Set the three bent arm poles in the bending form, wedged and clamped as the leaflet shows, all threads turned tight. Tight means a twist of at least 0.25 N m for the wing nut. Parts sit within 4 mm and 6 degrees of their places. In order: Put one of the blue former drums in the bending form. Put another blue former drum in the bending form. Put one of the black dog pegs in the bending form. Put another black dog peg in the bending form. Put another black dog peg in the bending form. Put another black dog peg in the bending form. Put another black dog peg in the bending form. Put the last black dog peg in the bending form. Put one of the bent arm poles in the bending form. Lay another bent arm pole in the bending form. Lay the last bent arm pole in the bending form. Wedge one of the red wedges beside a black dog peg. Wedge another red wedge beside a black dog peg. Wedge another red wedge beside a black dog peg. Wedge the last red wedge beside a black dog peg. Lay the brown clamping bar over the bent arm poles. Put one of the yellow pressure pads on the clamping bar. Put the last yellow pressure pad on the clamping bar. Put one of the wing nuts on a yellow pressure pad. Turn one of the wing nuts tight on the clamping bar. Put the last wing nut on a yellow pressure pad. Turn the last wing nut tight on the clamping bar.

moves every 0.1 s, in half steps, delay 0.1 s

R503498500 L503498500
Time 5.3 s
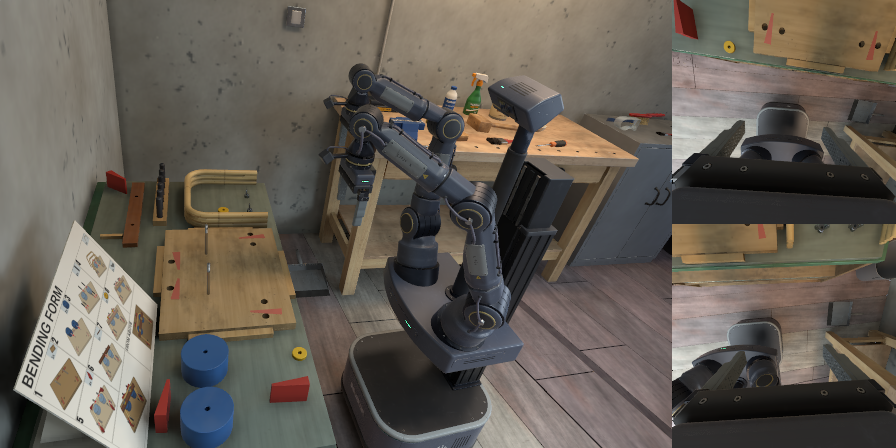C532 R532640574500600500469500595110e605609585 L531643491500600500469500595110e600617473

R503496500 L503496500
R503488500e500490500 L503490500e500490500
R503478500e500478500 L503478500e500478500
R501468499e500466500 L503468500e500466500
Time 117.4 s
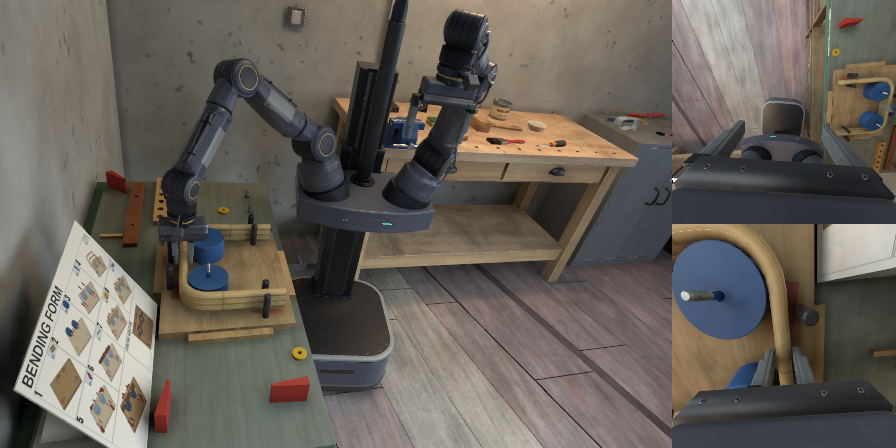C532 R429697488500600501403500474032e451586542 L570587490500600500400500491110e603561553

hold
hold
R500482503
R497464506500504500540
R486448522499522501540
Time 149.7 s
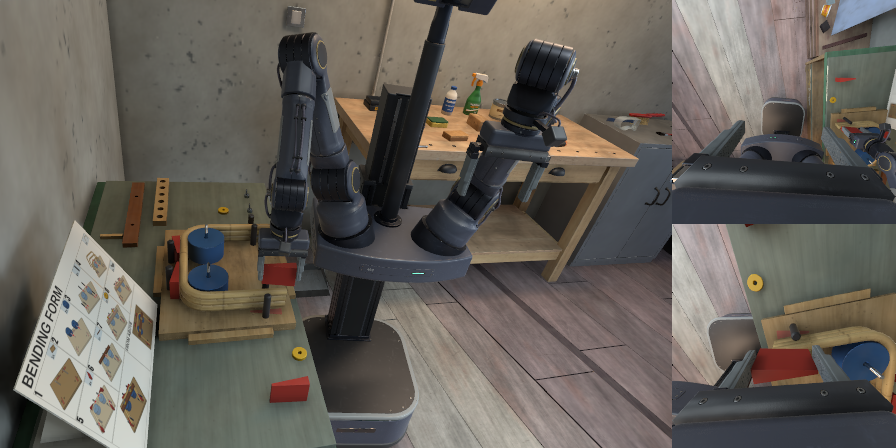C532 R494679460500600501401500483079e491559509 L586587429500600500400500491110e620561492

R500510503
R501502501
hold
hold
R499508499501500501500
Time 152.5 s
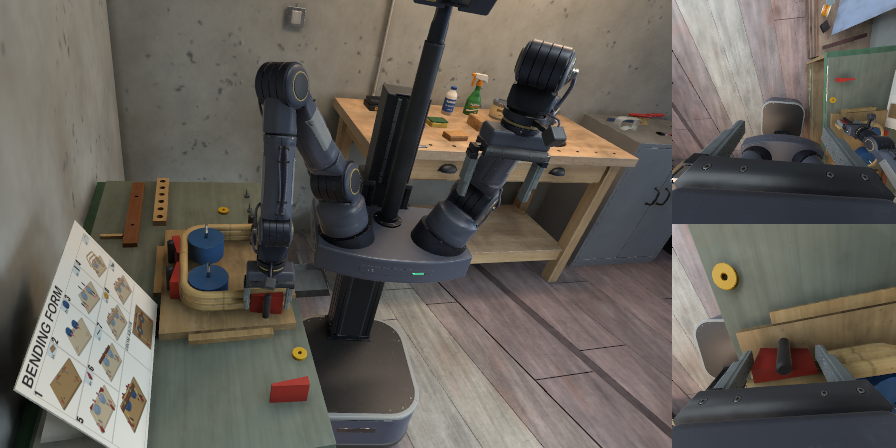C532 R489701459500600501401500484088e483570488 L586587429500600500400500491110e620561492

R513452470504498501500
R523450441507496502500
R534462409511496503500
R541478390513494504500
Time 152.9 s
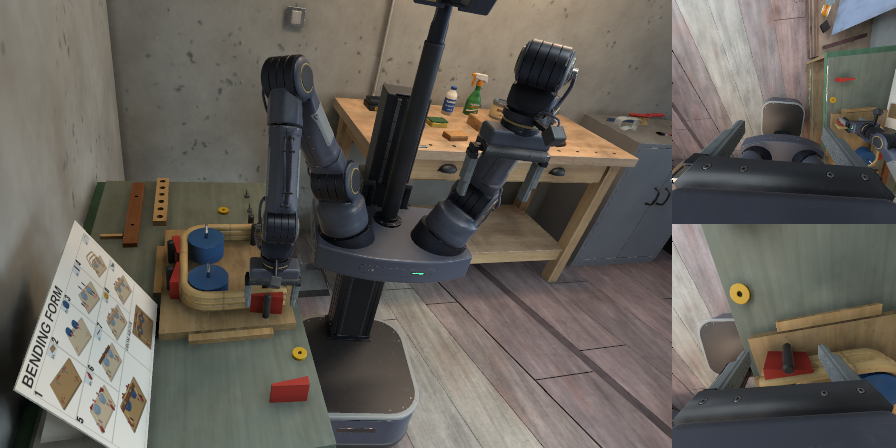C532 R492691450499600505402500482096e486567491 L586587429500600500400500491110e620561492

R545486380515494504500
R545488380515494504500
R545488378514494503500
R543488383513494504500
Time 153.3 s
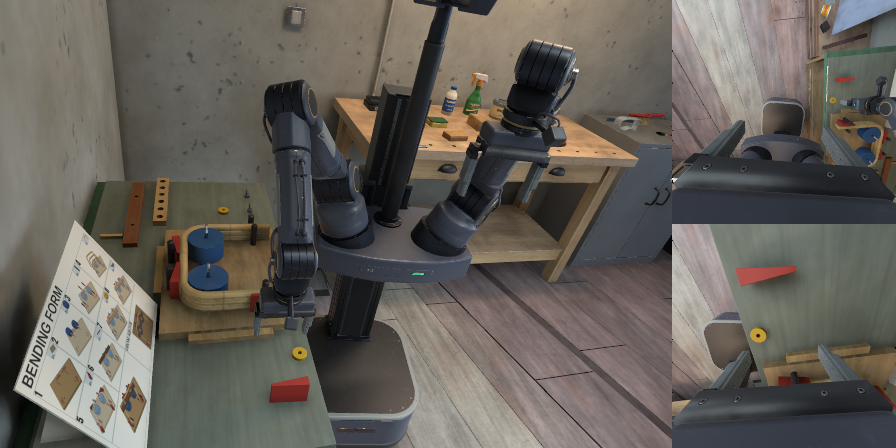C532 R500688425495599516402499478096e489575473 L586587429500600500400500491110e620561492

R538492396511494503500
R531500417510496502500
R518518449
R507534482501498501500
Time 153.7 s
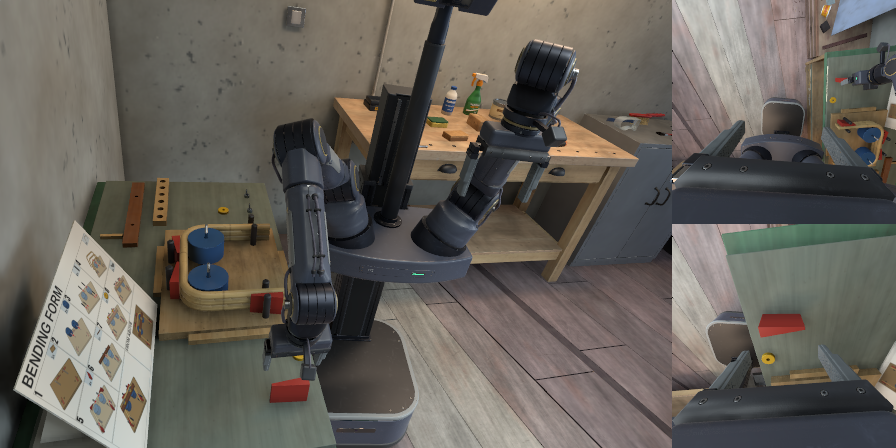C532 R508689404493597525403500475096e498590454 L586587429500600500400500491110e620561492

R500534503
R498524507
R499512504
hold
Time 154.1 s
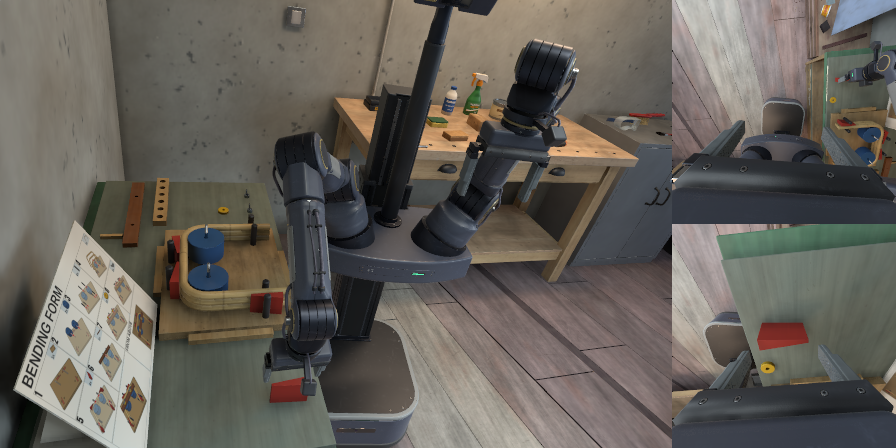C532 R508695404493596525403499474096e498593452 L586587429500600500400500491110e620561492

hold
hold
R500510506e492510497
R500524508
R498540513
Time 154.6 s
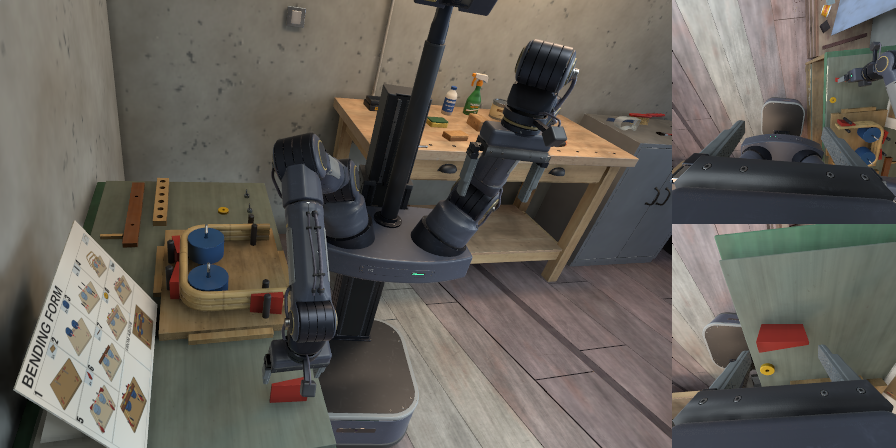C532 R508696404493597525404499474096e498593452 L586587429500600500400500491110e620561492

R498546513500502500500
R497542514
R498532510
R500516506
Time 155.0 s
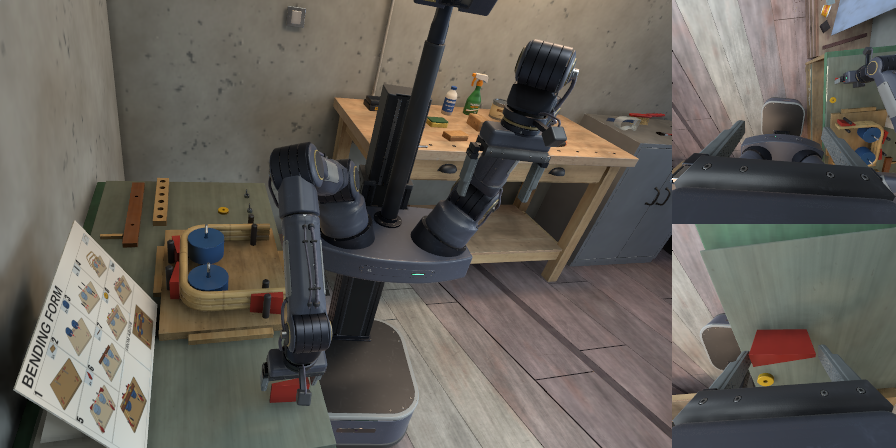C532 R507705407493596525403499475096e497597450 L586587429500600500400500491110e620561492

hold
R500498503
hold
hold
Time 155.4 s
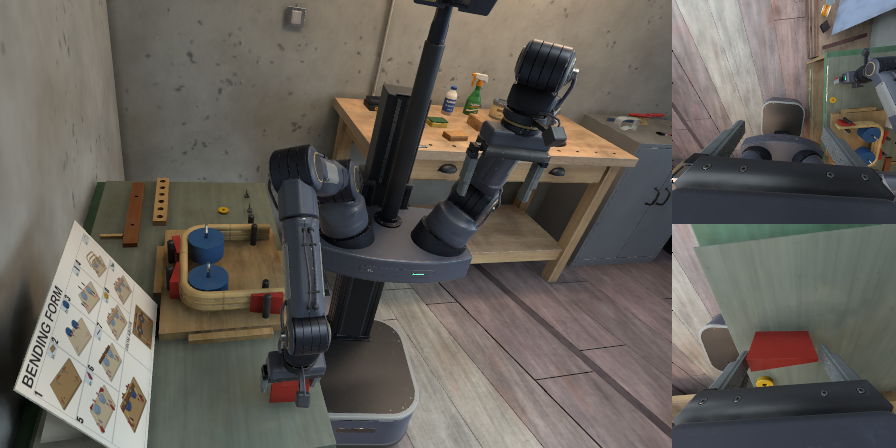C532 R507707407493597525403499475096e497598450 L586587429500600500400500491110e620561492

R501496501
R501496501500500500460
R501496504500500500460
R501498504500500500460
hold
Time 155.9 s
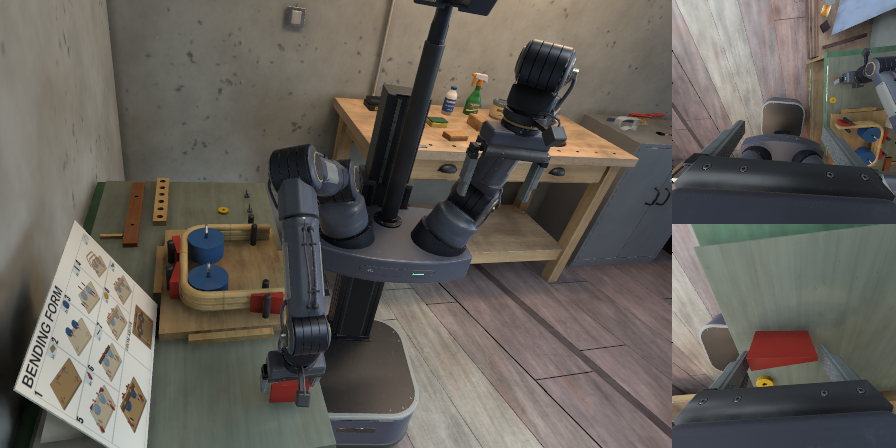C532 R507706407493596525403499475096e496598450 L586587429500600500400500491110e620561492

R501500501500500500460
R501500501500500500490
R501500501500500500490
R501500501500500500490
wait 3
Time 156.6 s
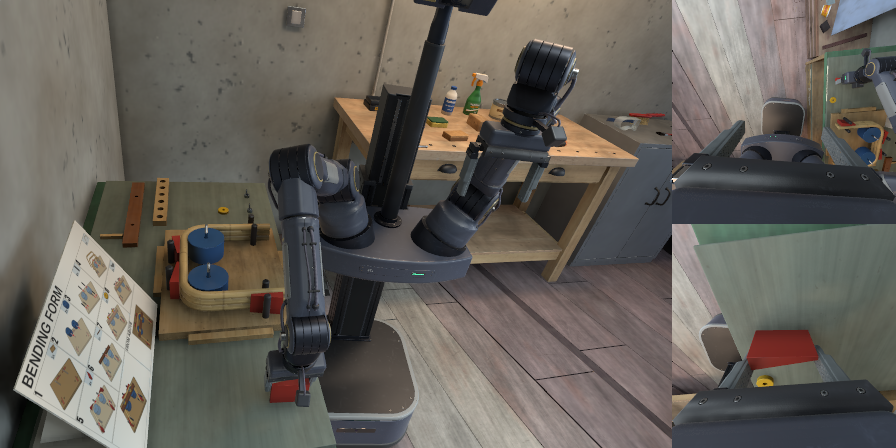C532 R507706407493596525403499475079e497598450 L586587429500600500400500491110e620561492

hold
R501484501
R500462503
R494428511
R488404525500498500500
R474402551
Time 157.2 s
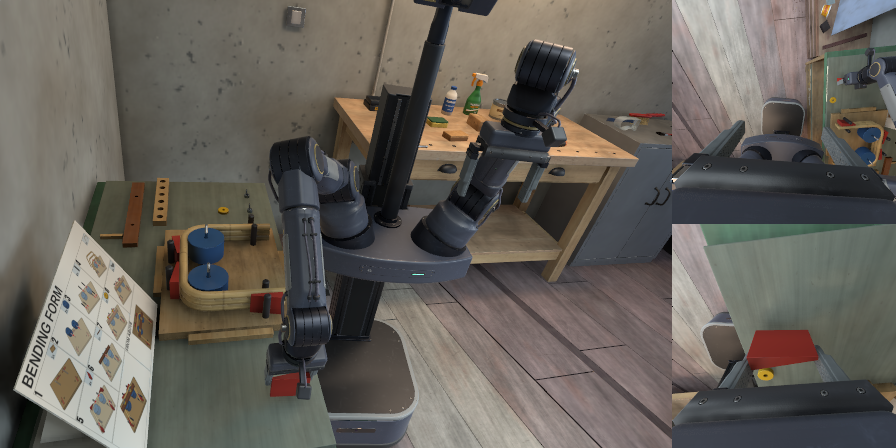C532 R506696408493597525403499475079e495589456 L586587429500600500400500491110e620561492

R461416577500498500500
R449446597
R441466608500498500500
R439482612
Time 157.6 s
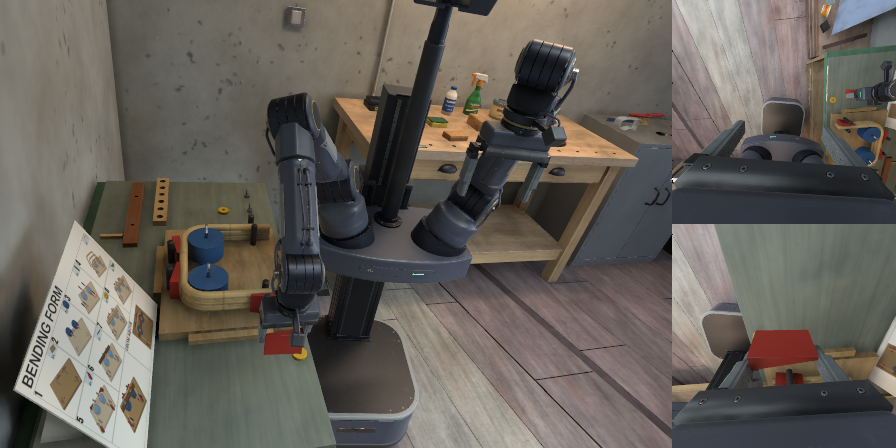C532 R499682422493597524404499473079e491577469 L586587429500600500400500491110e620561492

R439488615501498499500
R440490617
R445490615501496501500
R450488621
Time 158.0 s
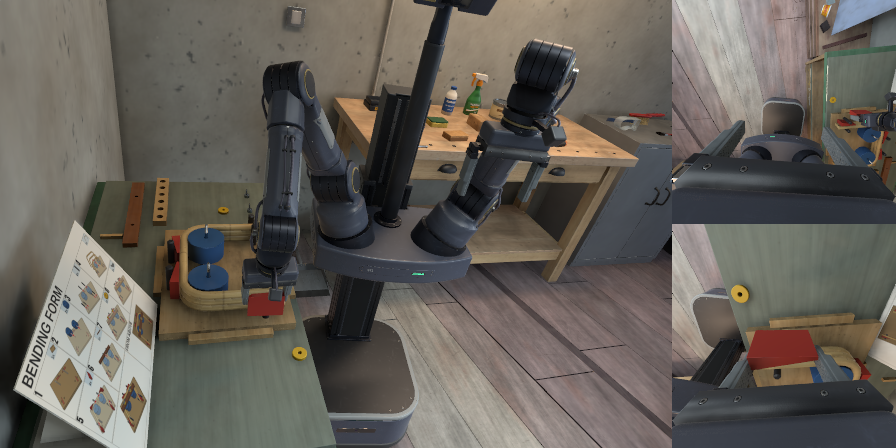C532 R485679449493597525404500472079e487566492 L586587429500600500400500491110e620561492

R456488621500498500500
R460488625500498500500
R466488625500496500500
R473488627
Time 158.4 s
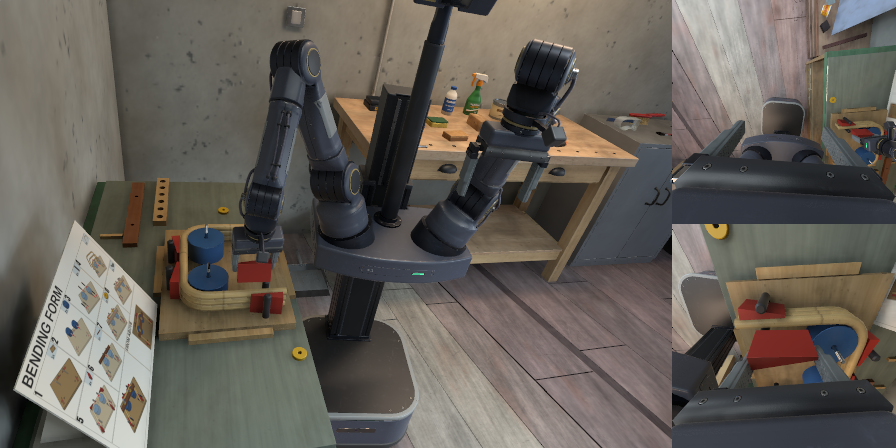C532 R476678471492597524405500470079e489561507 L586587429500600500400500491110e620561492

R479488627503498500500
R484488627503498500500
R490488630
R493490627500498500500e573490569
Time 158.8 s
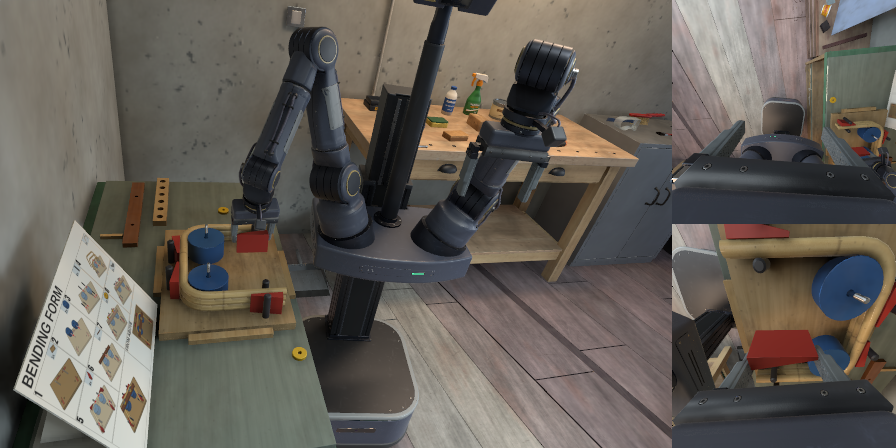C532 R471675498492597524405500468079e498556525 L586587429500600500400500491110e619561492

R495490630500496500500e580494559
R497488629501496501500e580498551
R498488627
R497494620501498501500
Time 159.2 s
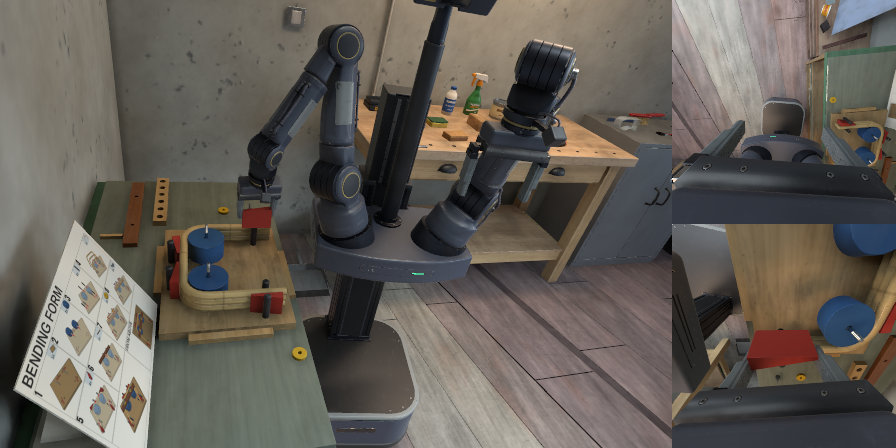C532 R470673527491597524406500465079e518555541 L586587429500600500400500491110e619561492

R496504602
R495520566
R495534535
R497534514
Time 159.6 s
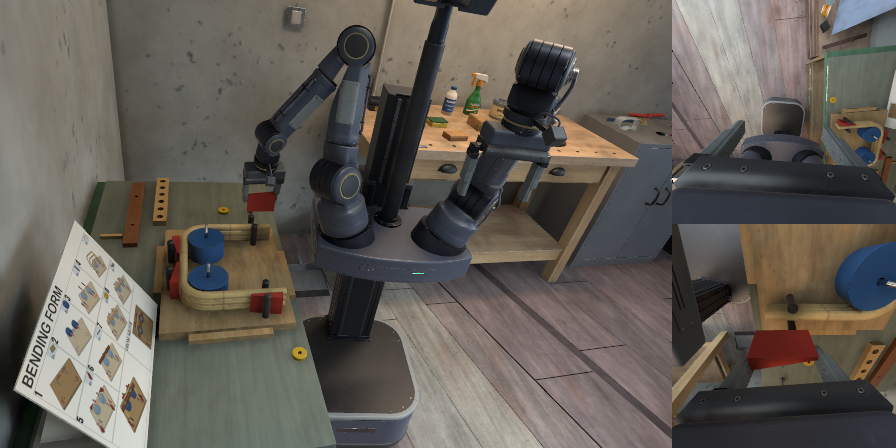C532 R470675544491597523406500465079e521555541 L586587429500600500400500491110e619561492

R499522504
R501510501
R501502501
hold
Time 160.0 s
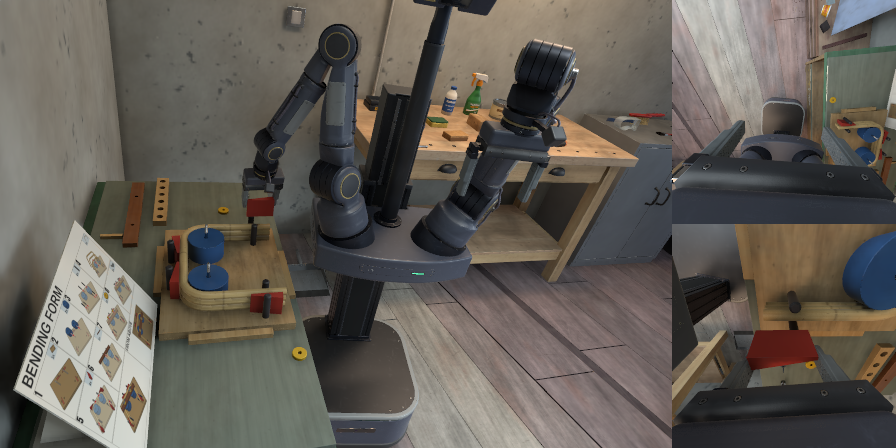C532 R470680546491597524406500465079e512555535 L586587429500600500400500491110e620561492

hold
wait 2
R500500500
hold
hold
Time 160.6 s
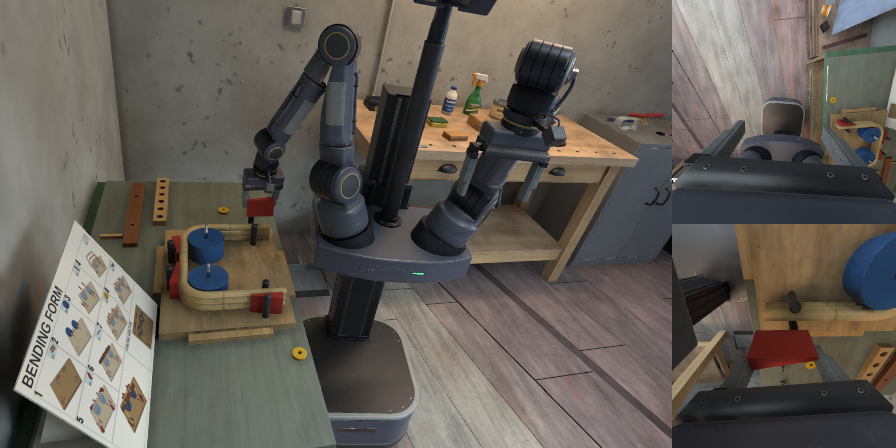C532 R470680546491597524406500465079e512555535 L586587429500600500400500491110e620561492

hold
R501510504
R501522504501500501500
R503536500
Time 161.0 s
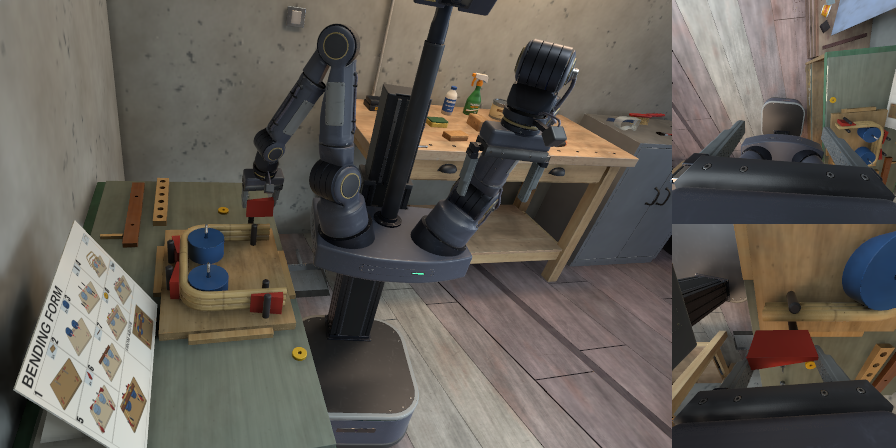C532 R470682546491597524406500465079e507555531 L586587429500600500400500491110e620561492

R503546500
R500550500
R499550504
R499548504
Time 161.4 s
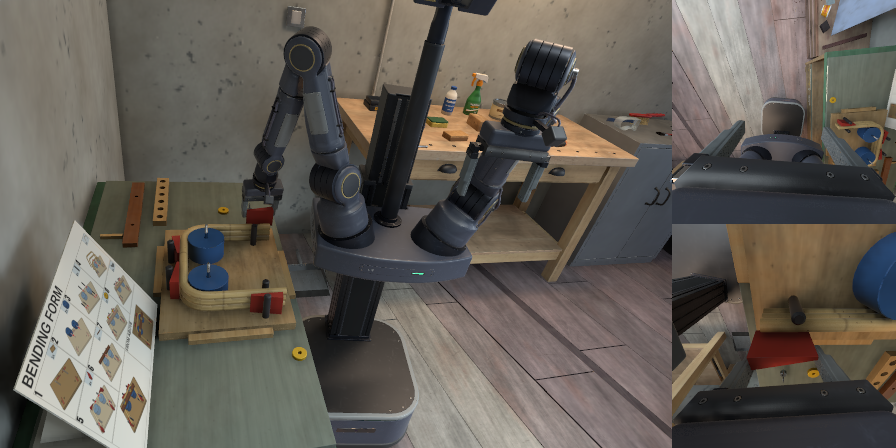C532 R470690546490596525407500464079e491559515 L586587429500600500400500491110e620561492

R493542498
R485530493
R479516493
R480504494
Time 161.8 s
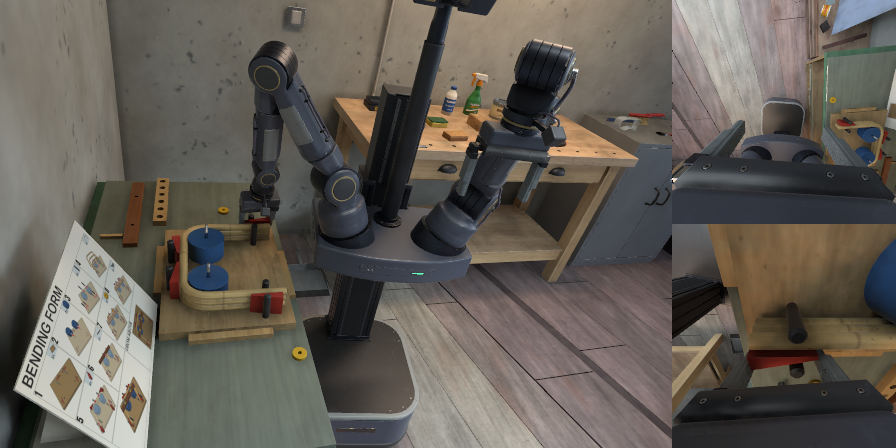C532 R468700545490596525406500465079e475568509 L586587429500600500400500491110e620561492

hold
R499498499
hold
hold
